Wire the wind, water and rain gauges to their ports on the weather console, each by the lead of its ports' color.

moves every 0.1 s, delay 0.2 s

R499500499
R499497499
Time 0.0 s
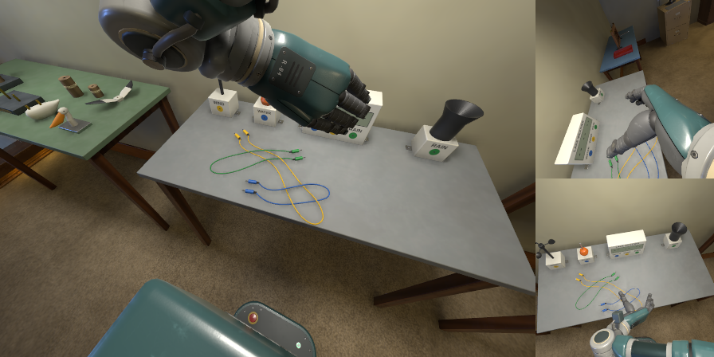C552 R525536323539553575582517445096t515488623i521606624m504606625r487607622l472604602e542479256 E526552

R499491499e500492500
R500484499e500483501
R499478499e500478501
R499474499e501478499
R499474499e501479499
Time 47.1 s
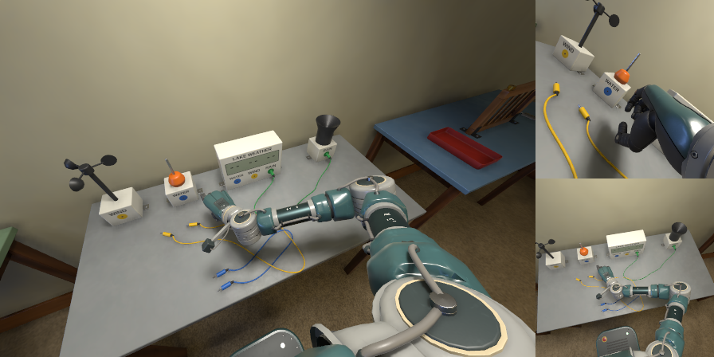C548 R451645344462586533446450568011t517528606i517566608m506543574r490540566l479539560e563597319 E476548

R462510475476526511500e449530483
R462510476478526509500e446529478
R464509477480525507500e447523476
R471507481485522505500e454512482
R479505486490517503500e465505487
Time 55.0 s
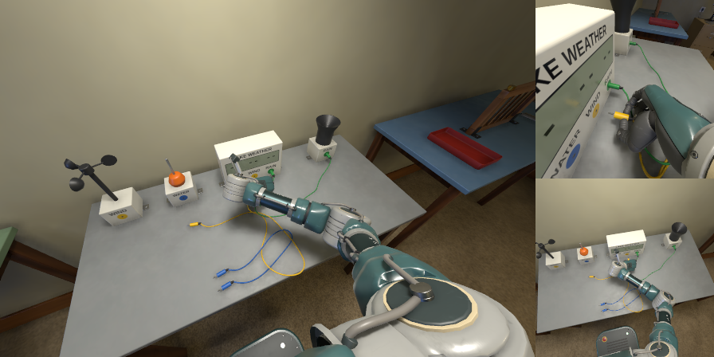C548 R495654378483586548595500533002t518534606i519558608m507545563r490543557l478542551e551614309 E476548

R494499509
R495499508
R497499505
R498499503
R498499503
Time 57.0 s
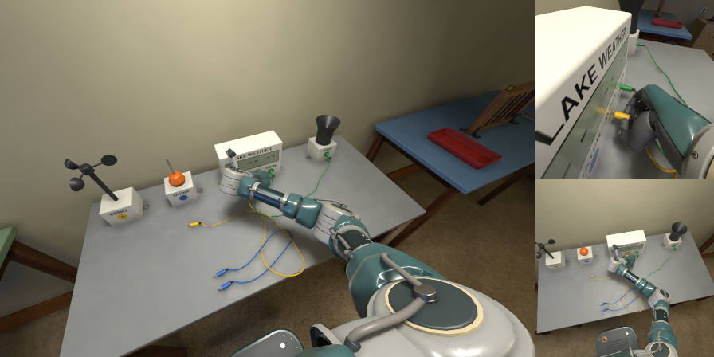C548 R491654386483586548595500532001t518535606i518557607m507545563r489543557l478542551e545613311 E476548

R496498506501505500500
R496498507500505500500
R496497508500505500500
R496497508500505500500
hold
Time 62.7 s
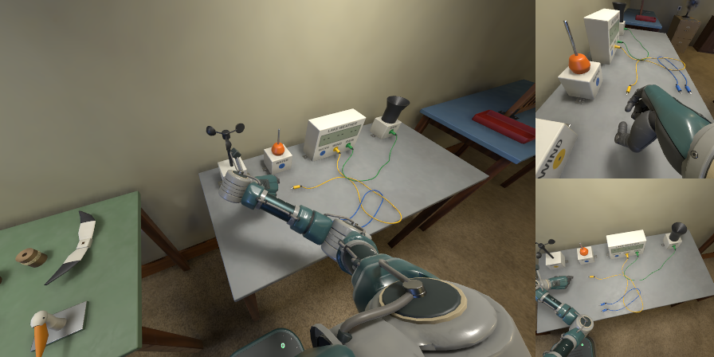C548 R499641369487586550597500525011t517528606i517566607m507543574r490540566l479539559e552620303 E476548

hold
hold
hold
R503500500500495500500
R510501502500490500500
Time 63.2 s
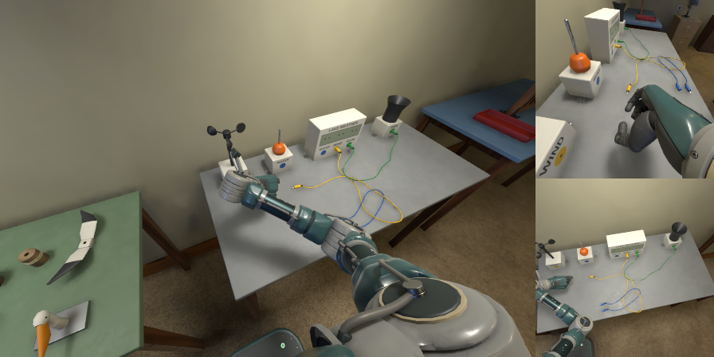C548 R498642369487586550597500525011t517528606i517566607m507543574r490540566l479539559e551620303 E476548

R518502505500485500500
R521504506500480500500
R522504507500477500500
R523504507500475500500e554477491
R523504507500475501500e554471491
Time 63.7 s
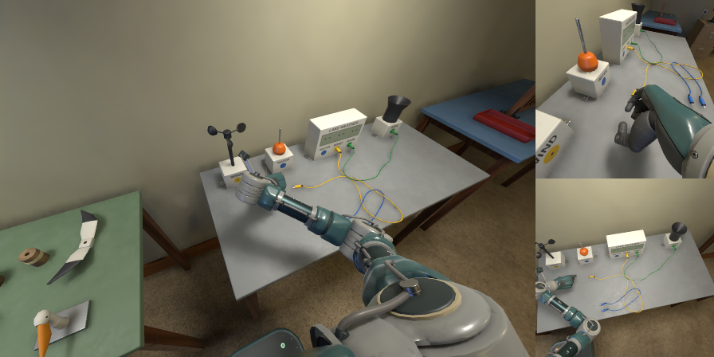C548 R504643371477586546589500545011t517528606i517566607m507543574r490540566l479539559e565618301 E476548

R523504507500476501500
R523504508500475500500
R523504508500475500500
R523504508500476501500
R523504507500476501500
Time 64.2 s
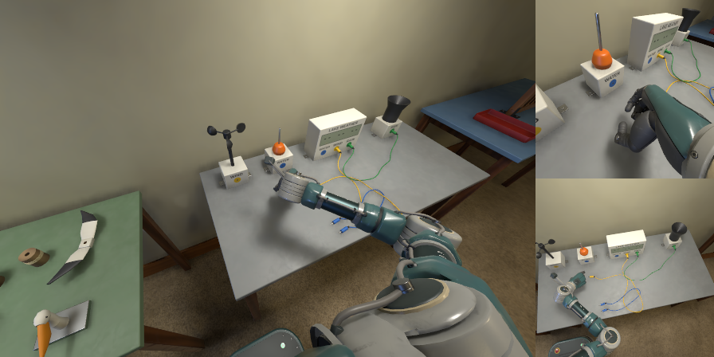C548 R516645375459586530559500581011t517528606i517566607m507543574r490540566l479539559e591603296 E476548

R523505507500475500500
R522506507500475500500
R518505507500479501500
R515504506500483501500
R513504504500484500500
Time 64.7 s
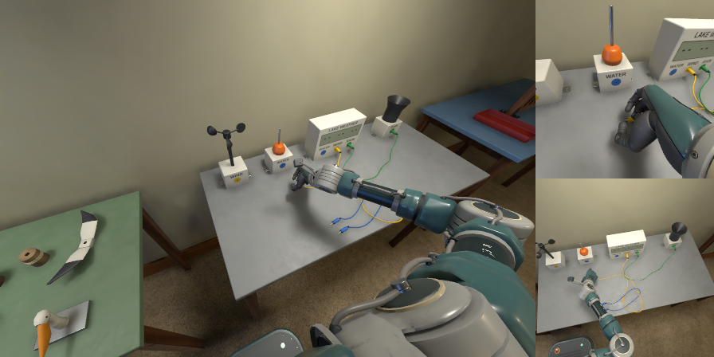C548 R528648379450586508517501599011t517528606i517566607m507543574r490540566l479539559e604585294 E476548

R513504503501485500500
R512504503501486500500
R510504503500486500500
R508503503500486501500
R508503502500488501500
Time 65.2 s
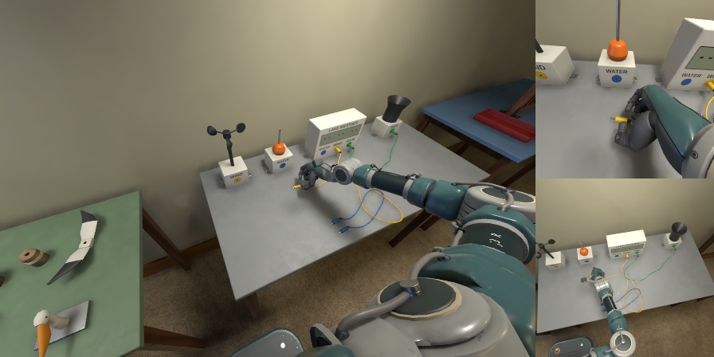C548 R536651382450586494488500599011t517528606i517566607m507543574r490540566l479539559e605578296 E476548

R505502500500491501500
R502501499
hold
hold
hold
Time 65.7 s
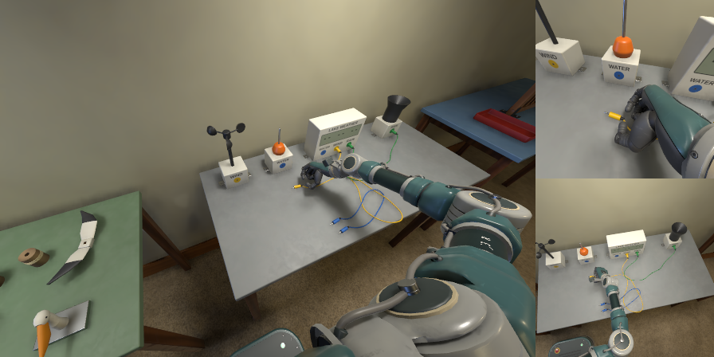C548 R540653383451586484470500595011t517528606i517566607m507543574r490540566l479539559e602583297 E476548

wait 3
R496502500
R492505501501500499500
R489511502501501499500
R488515502
R490516500500501500500
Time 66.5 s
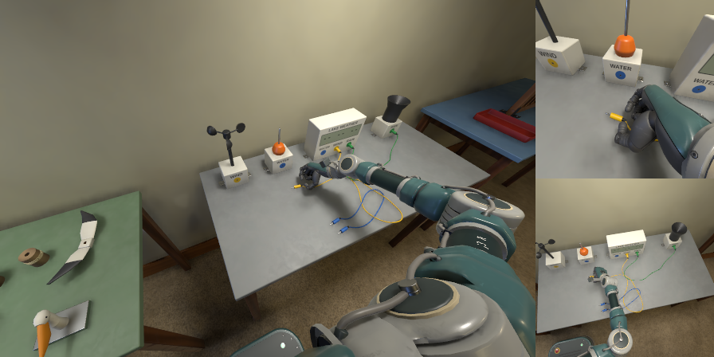C548 R538655384451586485471500596011t517528606i517566607m507543574r490540566l479539559e601585298 E476548

R494512499
R497509498
R498506498
R499503499
hold
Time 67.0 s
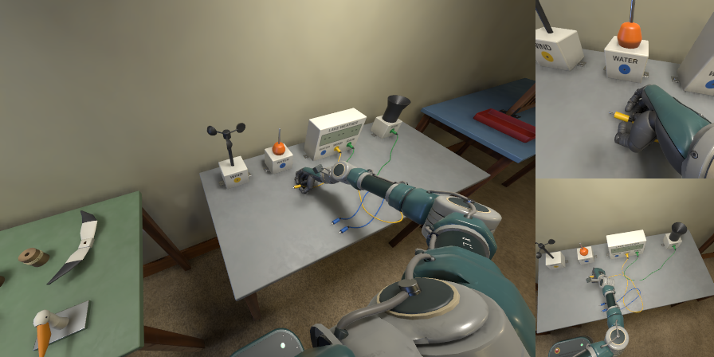C548 R535662384451586486472500596011t517528606i517566607m507543574r490540566l479539559e598590299 E476548

Rt500500501
Ri500501501
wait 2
Rt499505500i500496501
hold
Ri500495500
Ri501495500
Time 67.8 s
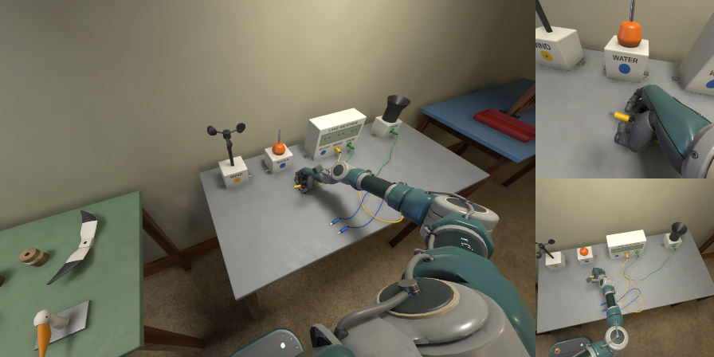C548 R535662385451586486472499596010t518529606i518565608m507543574r490540566l479539559e597590299 E476548

Ri501495500
Rt500502500i501495500
Rt500499499i500499499
Rt500503498i500497498m500500498r500500499l500500499
Rt501506497i501494496m500500497r500500497l500500497
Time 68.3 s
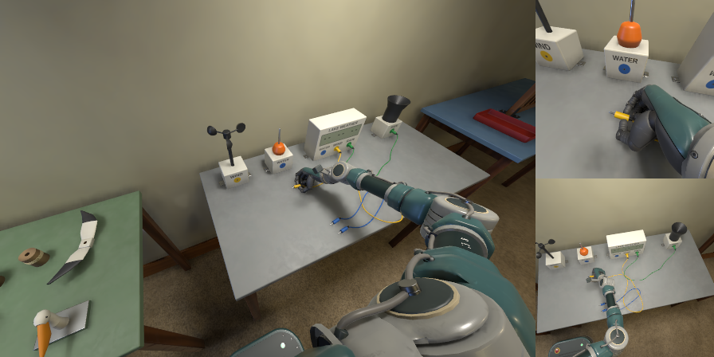C548 R535662385451586486472499596002t518533606i519558608m507543574r490540566l479539559e597590299 E476548

Rt501508496i501493496m500500497l501500497
Rt501508497i502492497m500500497r500500497
R499499498m500500497r500500497l501501498
R499497498i501492497m500500497l500500498
R499493498m500500497r500500497l500500498
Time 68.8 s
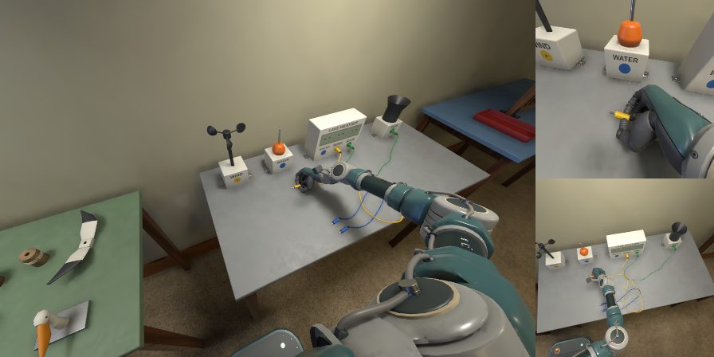C548 R535662385451586486472499596001t518535605i519557607m507544571r490540563l479539556e597591299 E476548

R500487499t500505498i500494497m500500497r500501497l500500498
R500482499t500503499i500497499m500500497l500501498
R499480499m500500497r500501498l500501498
R499480499m500501498r500501498
R499486499m500501498l500501499
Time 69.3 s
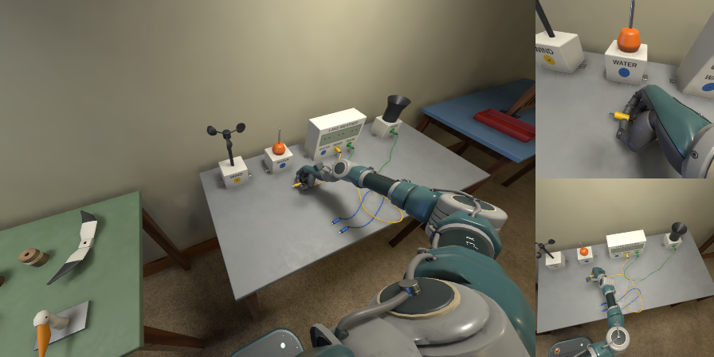C548 R535658384451586486472500596001t518534606i518557608m507544566r490541559l479540553e599588299 E476548

R499493498
Ri501496497r500502499
R499499499
hold
R496499497500503500500
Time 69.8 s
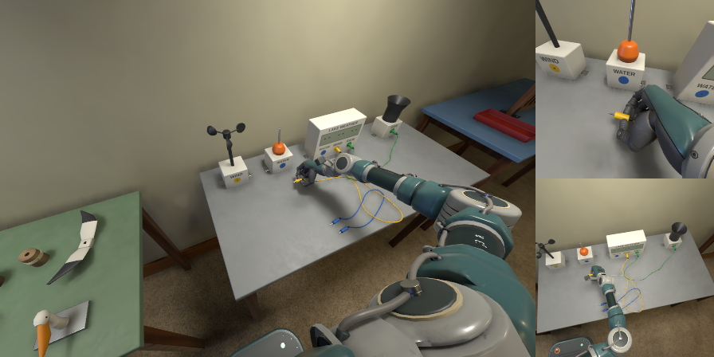C548 R535652384451586486472500596002t517534606i518557608m507545563r490542557l478541552e601584299 E476548

R490499495500508499500
R485499493500511499500
R482498492500513499500
R481498491500514500500e500504498
R479497490500515500500e498517493
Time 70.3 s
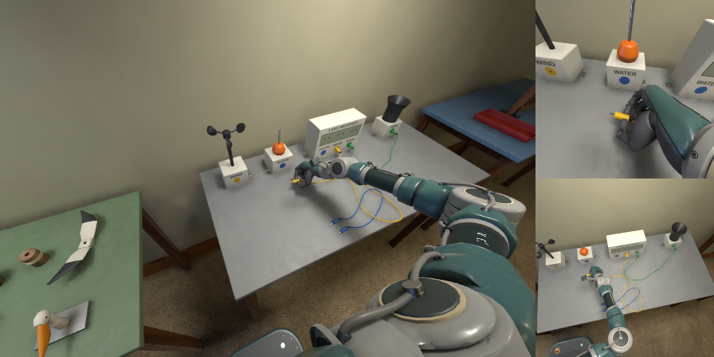C548 R531652383450586490481500598002t517534606i519557608m507545563r490543556l478541552e601582299 E476548

R476498488500518500500e494527491
R473497489501521500500e489533492
R470497488501524499500i501496498
R467496488500526499500t501504498
R465496487500527500500t501505498i501495498
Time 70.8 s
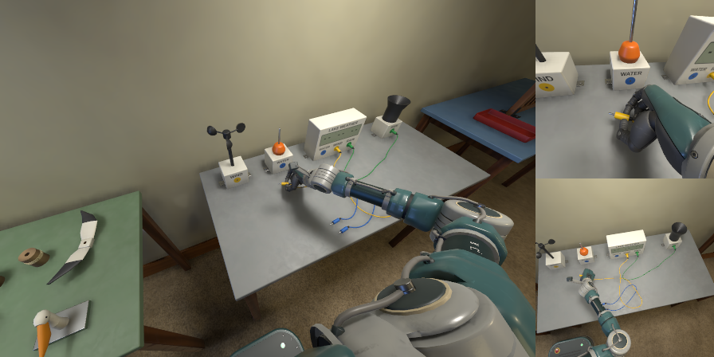C548 R519651379449586506511500599002t517534606i519557608m507545563r490543556l478541552e599591296 E476548

R465497486501526500500t502506497i501494497l500501499
R465497487501526499500t502507497i501493497
R464497487500526499500t501508496i501492496e442533506
R463499487499526499500t501508496e438527507
R462500488500526499500i501492495e434521506
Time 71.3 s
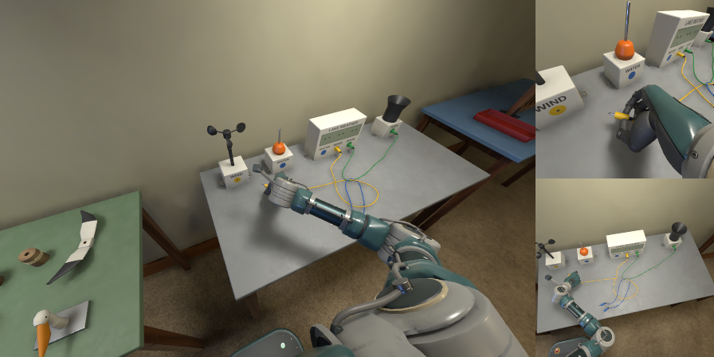C548 R502650373458586529557500582001t518534606i519557608m507545563r490543556l478542551e579614295 E476548

R462502491500526499500t502509496i502491496e431516506
R463503494500526500500e431509505
R470507500500519500500t501508496i501492496
R482510508500511499500t500507497i500493496m500501499
R493508508500505499500t500504499i500496498
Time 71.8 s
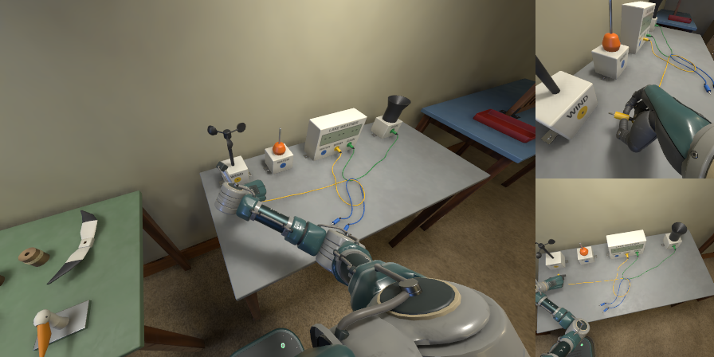C548 R483651369477586545589500546001t518534606i519556608m507545563r490543556l478542551e544625298 E476548

R498503503t501504498
Rm500499501
Rl501499501
hold
hold
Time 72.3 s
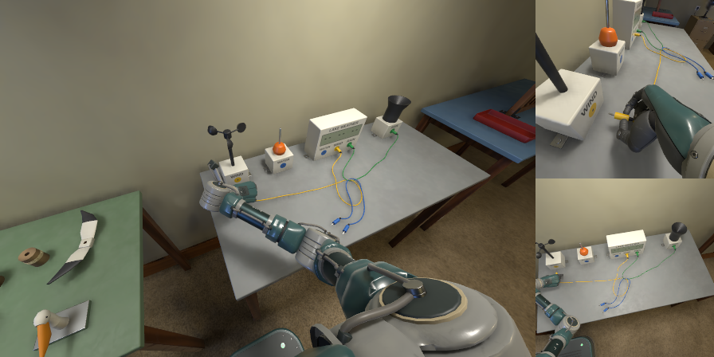C548 R479654372482586547593500536002t518534606i518557608m507545563r490543556l478542551e535624299 E476548

hold
R498499501
R497499504500501500500
R495499506
R494500508500501501500
R493499509500501501500
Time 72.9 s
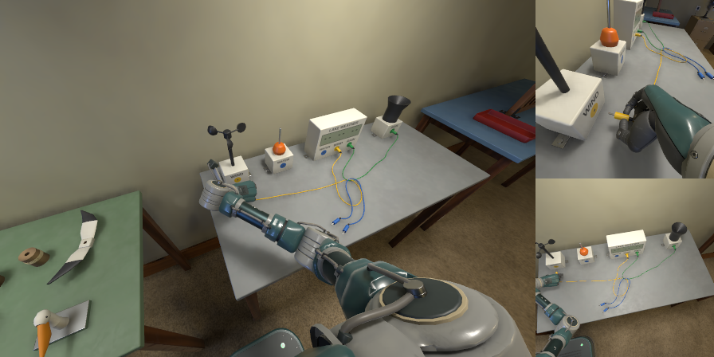C548 R478654373482586547593500536001t518534606i518557608m507544563r490543556l478541552e534624299 E476548

R493499509
R495499507500501500500
R497499504
R497499503
R498500503
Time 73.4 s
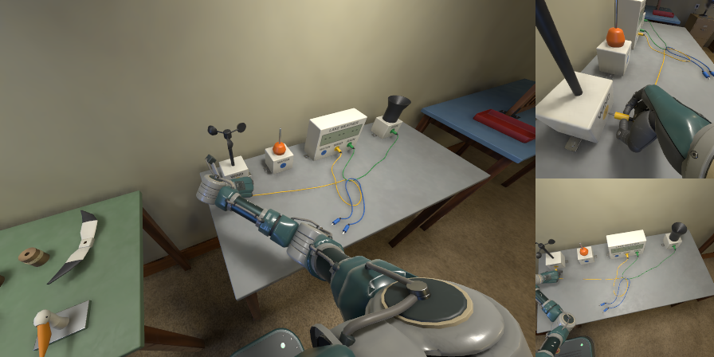C548 R476654378482586547594501534001t518534606i518557608m507544563r490543556l478541552e529622301 E476548

R498499503
R498499502
hold
Rt501505498i501494496
Rt501506498i501493496l500501500
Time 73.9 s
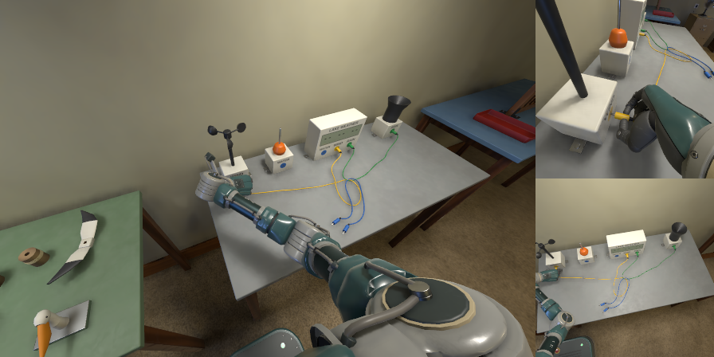C548 R475654380482586547594501534001t518534606i518557608m507544563r490543556l478541552e527621302 E476548

Rt501507498i501492496
Rt502510496i502490495
R499499500t503517491i504484489m500500501r499499501l500499501
Rt504523486i505478484l500499500
R499499501t504523485m500501500r499500500
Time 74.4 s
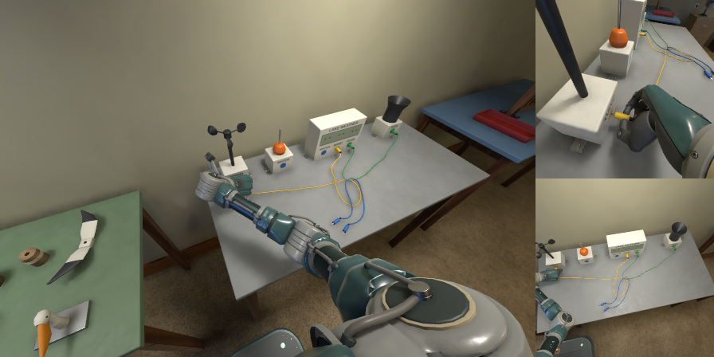C548 R474654380482586547594501534001t517535606i518557608m507544564r490543556l478542552e527621302 E476548

R499499501t504523485i505478483r500501499l500501499
R499499502501501500500m500500499
R498499502501502500500
R497498503500503500500
R497498505500504500500
R496498506500505500500
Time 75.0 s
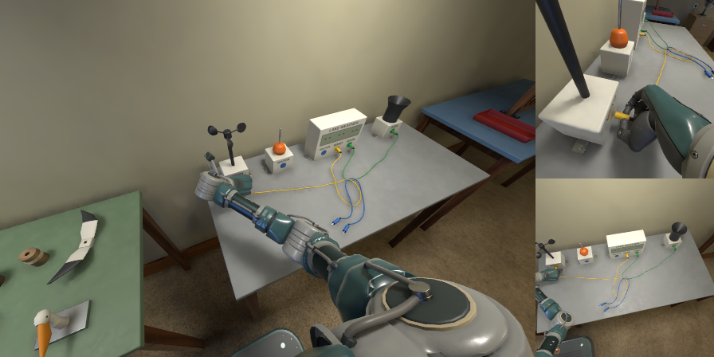C548 R474654381483586548595501533001t517535606i519557608m507545563r490543556l478542551e526620302 E476548

R496497507501506500500
R496497508501505500500
R496497507500504500500
R496497506500503500500
R496497506
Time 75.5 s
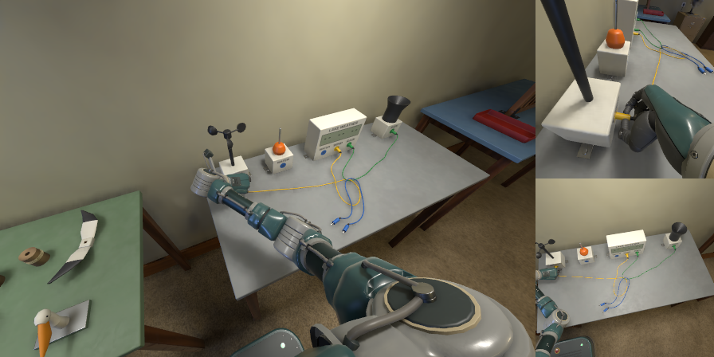C548 R473654383487586549597500524000t515536606i519557608m507545563r490543556l478542551e520618304 E476548

hold
hold
R498498503501498500500
R499498501501497500500
R500499499501497500500
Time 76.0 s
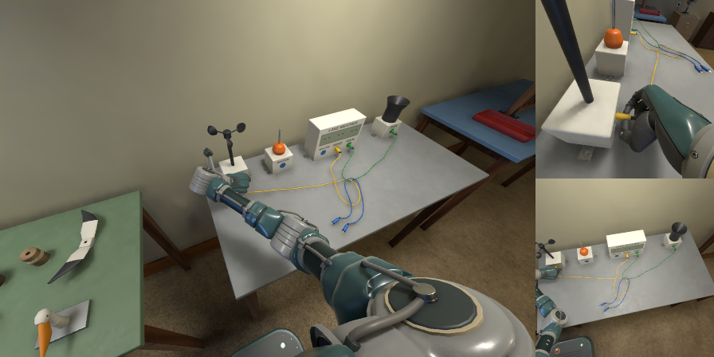C548 R473654384489587549598500522000t514536606i519557608m507545563r490543556l478542551e518617305 E476548

R500499498
R500499498500499500500
hold
hold
hold
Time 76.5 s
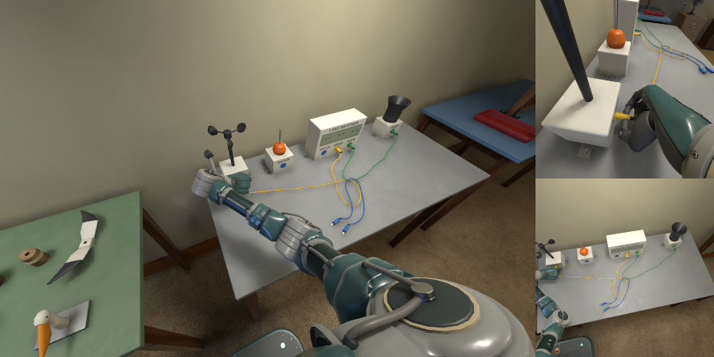C548 R473654382487586549597500526000t515536606i519557608m507545563r490543556l478542551e522619303 E476548

Rt505523484
Re494503495
Rt504520487i504480486e491505490
R499499500t502509495i502491495
Rt500499500i500499500
R499499501i500501500
